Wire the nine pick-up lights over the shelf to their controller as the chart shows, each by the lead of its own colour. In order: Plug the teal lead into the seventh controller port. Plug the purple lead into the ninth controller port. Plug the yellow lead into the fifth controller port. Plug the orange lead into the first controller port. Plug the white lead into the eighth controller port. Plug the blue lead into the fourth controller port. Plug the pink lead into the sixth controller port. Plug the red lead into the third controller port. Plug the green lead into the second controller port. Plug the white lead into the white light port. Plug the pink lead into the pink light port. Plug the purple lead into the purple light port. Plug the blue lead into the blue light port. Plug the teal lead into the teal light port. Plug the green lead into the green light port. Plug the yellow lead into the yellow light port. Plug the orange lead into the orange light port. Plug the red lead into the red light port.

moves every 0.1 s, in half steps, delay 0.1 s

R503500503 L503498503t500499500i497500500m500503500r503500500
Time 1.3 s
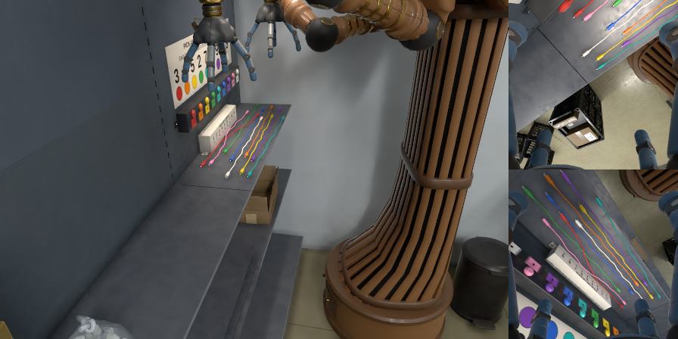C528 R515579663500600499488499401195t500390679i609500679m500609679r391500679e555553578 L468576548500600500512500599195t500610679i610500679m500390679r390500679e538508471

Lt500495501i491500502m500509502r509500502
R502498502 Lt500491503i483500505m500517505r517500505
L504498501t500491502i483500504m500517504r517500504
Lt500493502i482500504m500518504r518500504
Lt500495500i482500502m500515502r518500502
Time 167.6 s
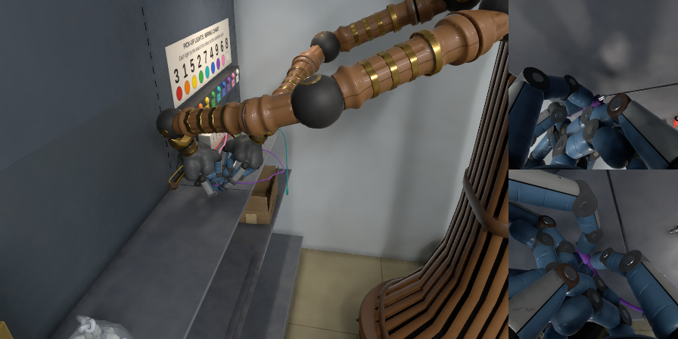C528 R466650507439578489577562514000t500527637i510499678m500477593r489499678e562568600 L461653505529591531406533491000t500473638i514500660m501522592r485500661e530562436

Li504500503r496500503
Li504500503r496500503
Li504500503m499500505r496500503
Li504500503r496500503
Li504500503r495500503
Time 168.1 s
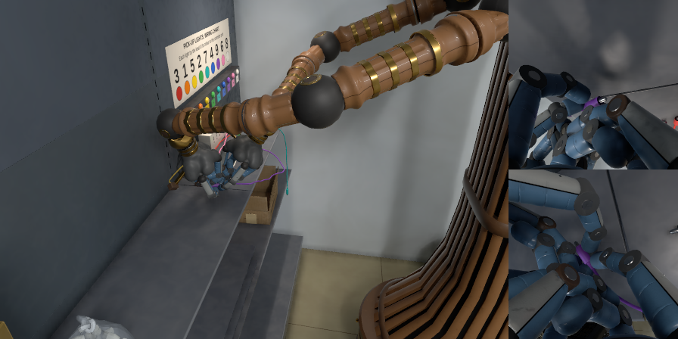C528 R466650507439578489577562514000t500527637i510498678m500477594r489498678e562568600 L461653505529591531406533491000t500473638i520500664m500522593r479500665e530562436

Lt500496494i505500503r495500503
Li505500503m500499505r495500503
Li505500503m500499505r495500503
Lt500496493i505500503m500499505r495500503
Re509524495 Lt500496491i505500502m500500504r495500502
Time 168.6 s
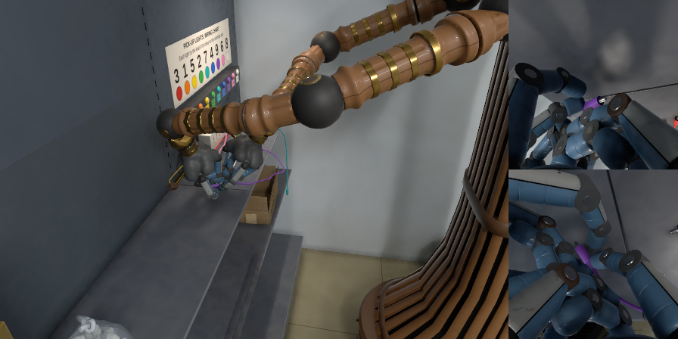C528 R466650507439578489577562514000t500527637i510498678m500477594r489498678e562568600 L461653505529591531406533491000t500472639i526500668m500521591r473500669e530562436

Re519548493 Li505500502m500500505r495500502
Re524554491 Lt500496491i505500502m500500505r495500502
Re526554488 Lt500496491i505500502m500500504r495500502
Re526552484 Lt500496492i505500502m500500504r495500502
Re525550482 Li505500502r495500502
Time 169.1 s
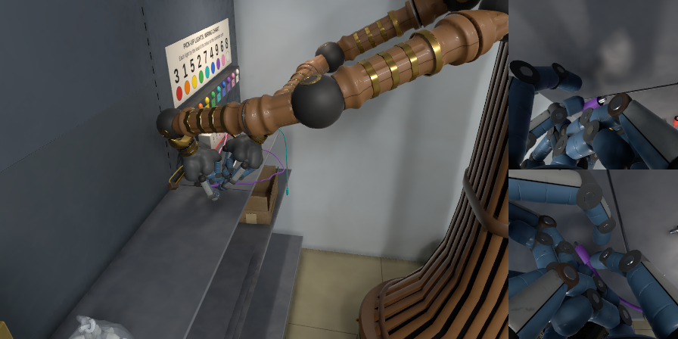C528 R466650507439579489577562514000t500527637i510498678m500477593r489498678e568579600 L461653505529591531406533491000t500472637i533500671m500521589r465500672e530562436

R504498499e525548480 Lt500496491i505500502r495500502
Re526548478 Li505500502r495500502
Re527544475 Lt500496492i505500502r495500502
Re526540473 Lt500496491i505500501m500500504r495500501
Re526538473 Lt500496492i505500501m500500504r495500501
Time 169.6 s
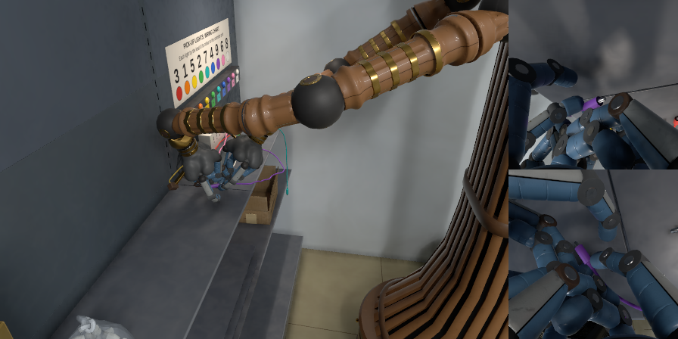C528 R466650507439579489577562514000t500527637i510498678m500477594r489498678e575592596 L460653505529591531406533491000t500473637i541500674m500521589r458500675e530562436

R503500501e518528479 Li505500501r495500501
Re506510487 Lt500496491i505500501r495500501
Li505500501r495500501
Lt500496492i504500501r495500501
hold
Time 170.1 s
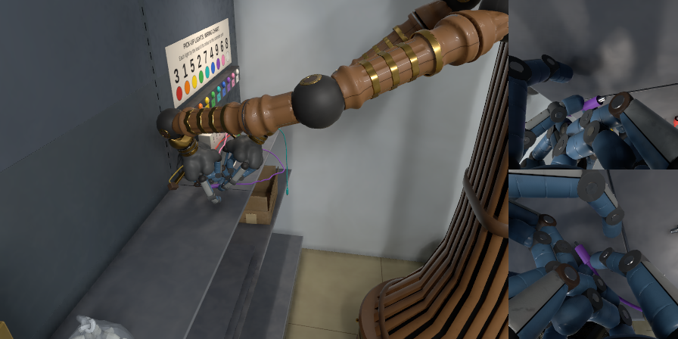C528 R466650507439578489577562514000t500527637i510498678m500477594r489498678e580599592 L461653505529591531406533491000t500473636i548500676m500521588r451500677e530562436

Li502500501
R507488502 L502490499r498500501
R517470505 L497472491500498500500t500496491i502500501
R525448504499500503500 L492456477498494501500e493476494
R530428502498500507500 L489446464498488501500t500496492i502500501r499500501e495470481
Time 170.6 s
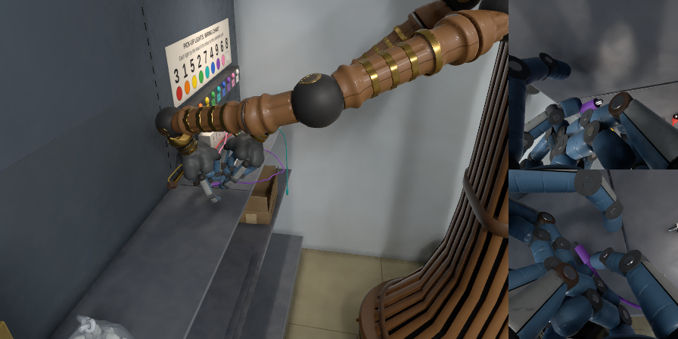C528 R467647507439578489577562514000t500527637i510498678m500477593r489498678e580599593 L460650505529591531406533490000t500472637i551500677m500521588r446500678e530561435

R532414501497502510500 L487446452499480498500t500496492e502478471
R532404499496502512500 L491460446499472498500e507486461
R530402495495502515500 L495472444497468499500i502500501
R528402496495502515500 L496478442497468499500t500496491
R530402493495502515500 L496480444497468499500
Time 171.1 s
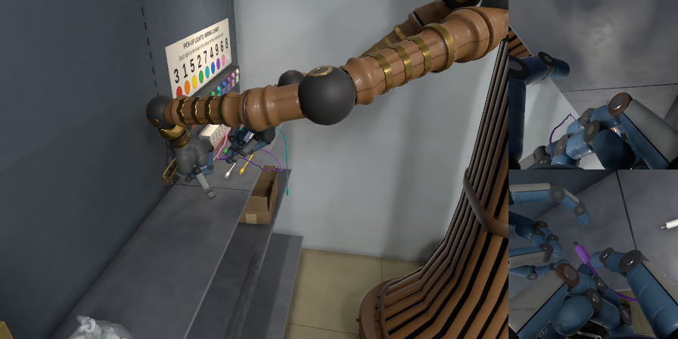C528 R476621506430570487569572510000t500527637i510498678m500477593r489498678e581598600 L455639490521591535412533467000t500472637i554500678m500521588r445500679e534554417

R528400496493502515500 L495478446497468499500t500496493
R529402498493502515500 L496478448499470498500t500496492e515490465
R529400498495504515500 L498482454499472498500e512488470
R530400495495504515500 L499484462497476499500t500496492
R530402495495502517500 L498488471498484501500t500496491
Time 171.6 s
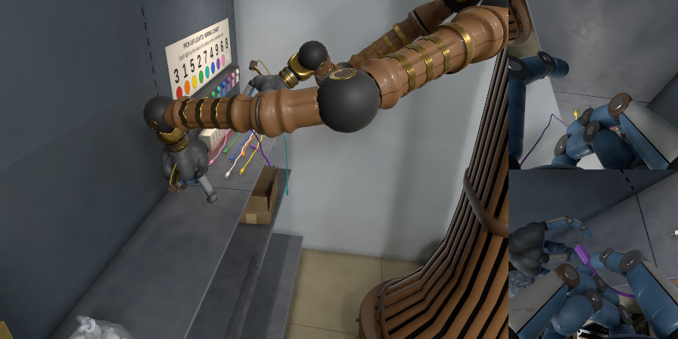C528 R483596505421560485560580505000t500527637i510498678m500477594r489498678e580596602 L453634476513592538424534444000t500472637i554500679m500521589r445500679e539552406

R528402496495502517500 L501490480500490500500
R528402496493502515500 Lt500496492
R528402496493502515500 Lt500496491
R531402497495502515500e478474487 L503498501t500496492
R531400497495502517500 L503498501
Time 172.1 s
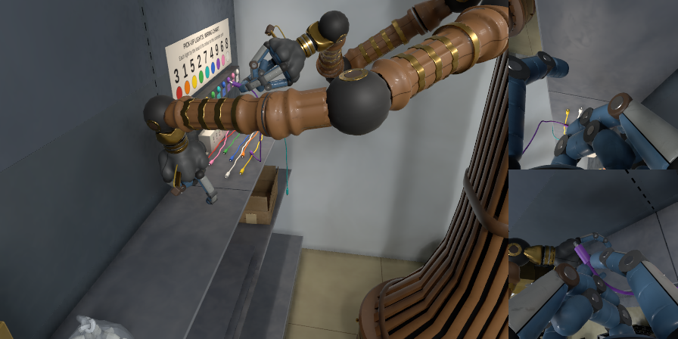C528 R491566503412545483546589499000t500527637i510498678m500477594r489498678e573588601 L452633472509592538429533437000t500472636i554500679m500521589r445500679e541551402

R530404495495502517500 Lt500496491
R530402495495502515500
R530402495493504515500 Lt500496492
R528404496494504517500 Lt500496491m500500504
R526410497495502515500 Lt500496492m500500504
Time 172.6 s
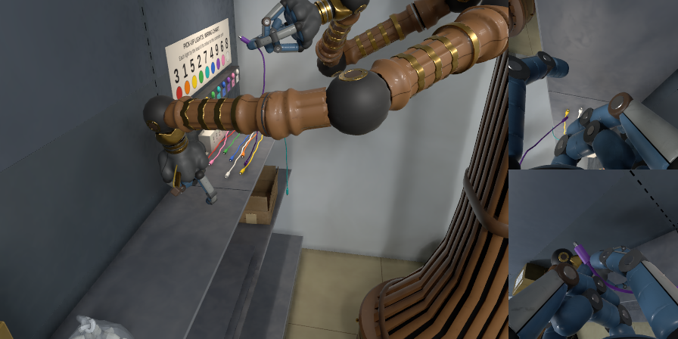C528 R497541501407532483534594493000t500527637i510498678m500477593r489498678e567579597 L452633471509592538429533438000t500473636i554500679m500521589r445500679e541551402

R525420497496502512500
R523434498496502512500 Lt500496491
R517462506
R511504519502502499500e507514508 Lt500496492
R509538535504502492500
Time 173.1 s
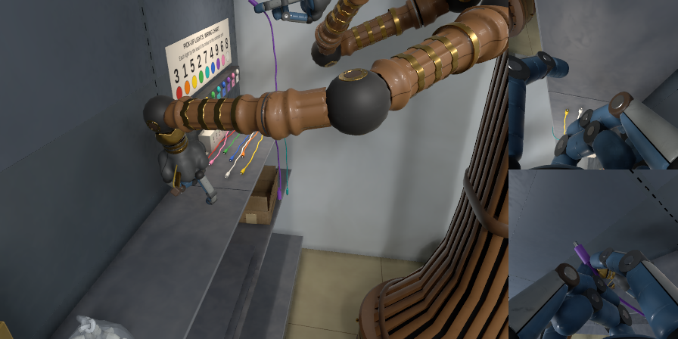C528 R503522500404521484523597490000t500527637i510498678m500477593r489498678e562570594 L452633471509592538429533438000t500473636i554500679m500521588r445500679e541551402

R510560550505504490500
R511574558506506487500
R513580559507506485500 Lt500496491
R514580561507504485500
R514580563507504485500 Lt500496492
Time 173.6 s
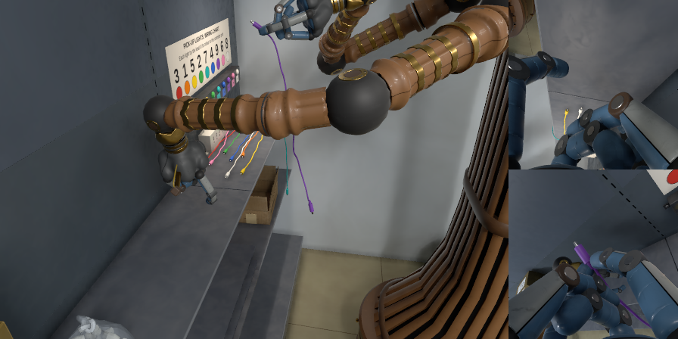C528 R505540514406532488533594493000t500527637i510498678m500477594r489498678e570581603 L452633472509592538429533438000t500472637i554500679m500521588r445500679e541551402

R513578565507506485500 Lt500496491
R512576568507506485500 Lt500496492
R513574570506506483500e551546541
R512570574505506485500 Lt500496491
R512566579505506485500
